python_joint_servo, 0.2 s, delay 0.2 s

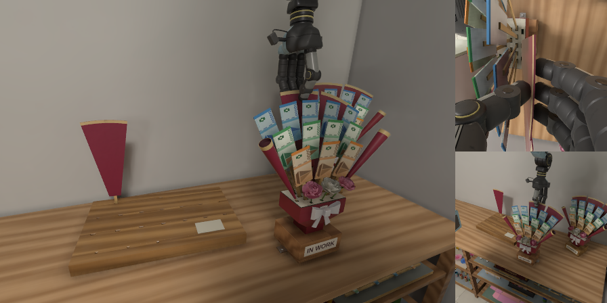R joints 27 48 6 90 -9 52 -9, 697 -282 420, -16 2 -99, 98 -13 -16, 0, tips 0 -11 176, 30 10 178, 0 10 179, -30 11 178. Torso joints 821. Base. Camera 188 232 490, 82 -47 -33, -49 -87 3
arm.servo_j([0.474, 0.835, 0.111, 1.573, -0.164, 0.901, -0.154])
arm.gripper.move(0.000)
arm.move_thumb(0.000, -0.011, 0.176)
arm.move_index(0.030, 0.010, 0.178)
arm.move_middle(0.000, 0.010, 0.179)
arm.move_ring(-0.030, 0.011, 0.178)
torso.move(0.821)
base.move(0.000, 0.000, 0.000)

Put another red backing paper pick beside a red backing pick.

arm.servo_j([0.474, 0.827, 0.112, 1.569, -0.161, 0.915, -0.155])
arm.gripper.move(0.001)
arm.move_thumb(0.000, -0.014, 0.175)
arm.move_index(0.030, 0.012, 0.177)
arm.move_middle(0.000, 0.013, 0.178)
arm.move_ring(-0.030, 0.014, 0.178)
